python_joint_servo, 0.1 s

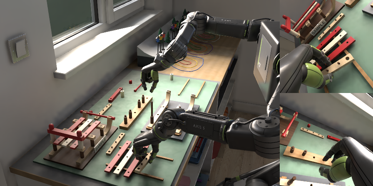R joints 96 13 -97 92 -124 91 -68, 548 -9 164, 9 8 -99, 87 -50 4, 7, tips 15 31 124, 15 63 126, 6 43 72, -10 41 66, -21 39 59. L joints 69 66 -84 101 60 -46 25, 520 311 44, 1 7 -100, -94 33 1, 13, tips 15 -33 124, 24 -61 125, 6 -61 125, -10 -40 62, -21 -39 56. Torso joints 338. Base. Camera 405 1185 763, 13 -88 -46, -99 -14 -2
right.servo_j([1.667, 0.222, -1.699, 1.601, -2.161, 1.592, -1.183])
right.gripper.move(0.007)
right.move_thumb(0.015, 0.031, 0.124)
right.move_index(0.015, 0.063, 0.126)
right.move_middle(0.006, 0.043, 0.072)
right.move_ring(-0.010, 0.041, 0.066)
right.move_little(-0.021, 0.039, 0.059)
left.servo_j([1.197, 1.145, -1.462, 1.770, 1.049, -0.796, 0.430])
left.gripper.move(0.013)
left.move_thumb(0.015, -0.033, 0.124)
left.move_index(0.024, -0.061, 0.125)
left.move_middle(0.006, -0.061, 0.125)
left.move_ring(-0.010, -0.040, 0.062)
left.move_little(-0.021, -0.039, 0.056)
torso.move(0.338)
base.move(0.000, 0.000, 0.000)

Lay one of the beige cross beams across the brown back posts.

right.servo_j([1.648, 0.309, -1.734, 1.592, -2.170, 1.536, -1.265])
right.gripper.move(0.008)
right.move_thumb(0.015, 0.030, 0.124)
right.move_index(0.015, 0.062, 0.126)
right.move_middle(0.006, 0.043, 0.073)
right.move_ring(-0.010, 0.041, 0.065)
left.servo_j([1.224, 1.138, -1.456, 1.789, 1.168, -0.790, 0.261])
left.gripper.move(0.000)
left.move_thumb(0.017, -0.050, 0.118)
left.move_index(0.023, -0.052, 0.122)
left.move_middle(0.005, -0.053, 0.122)
left.move_ring(-0.010, -0.040, 0.059)
left.move_little(-0.021, -0.039, 0.054)
base.move(0.000, 0.000, 0.001)
